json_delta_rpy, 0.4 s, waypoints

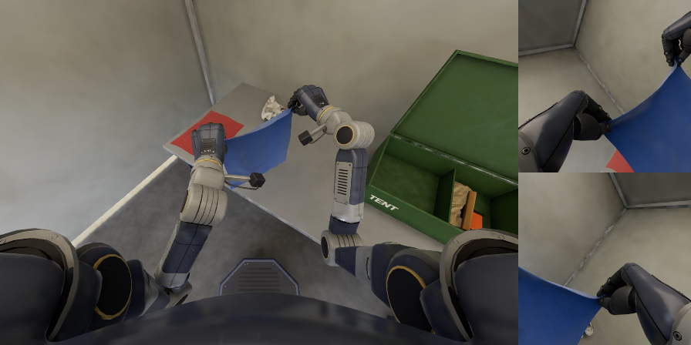R 592 -109 365, 64 30 -71, 64 31 71, 0, tips 13 40 125, 21 50 125, 3 50 127, -13 47 121, -27 49 109. L 448 107 363, 70 7 -71, -71 -8 -70, 0, tips 15 -42 125, 21 -52 126, 4 -49 126, -13 -47 122, -27 -49 109. Base. Head 0 57. Camera 102 0 724, 54 0 -84, 0 -100 0

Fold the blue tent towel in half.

{"right": {"position": {"x": 0.0, "y": -0.6, "z": 0.0}, "thumb": {"thumb_x": 4.0, "thumb_y": 20.9, "thumb_z": -8.2}, "index": {"index_x": -1.3, "index_y": -11.0, "index_z": -4.5}, "middle": {"middle_x": 1.1, "middle_y": -8.4, "middle_z": -4.3}, "ring": {"ring_x": 0.0, "ring_y": -0.1, "ring_z": 0.0}, "little": {"little_x": 0.1, "little_y": 0.0, "little_z": 0.0}}, "left": {"position": {"x": 0.2, "y": -0.5, "z": 0.0}, "rotation": {"roll": -0.1, "pitch": 0.0, "yaw": 0.0}, "thumb": {"thumb_x": 2.3, "thumb_y": -21.4, "thumb_z": -8.5}, "index": {"index_x": -1.4, "index_y": 14.9, "index_z": -6.2}, "middle": {"middle_x": 0.6, "middle_y": 6.1, "middle_z": -3.4}, "ring": {"ring_x": 0.0, "ring_y": 0.1, "ring_z": 0.0}, "little": {"little_x": 0.1, "little_y": 0.0, "little_z": 0.0}}, "base": {"forward": -2.1, "left": -116.0, "turn_left": 9.8}, "head": {"pan": 0.2, "tilt": -0.1}}
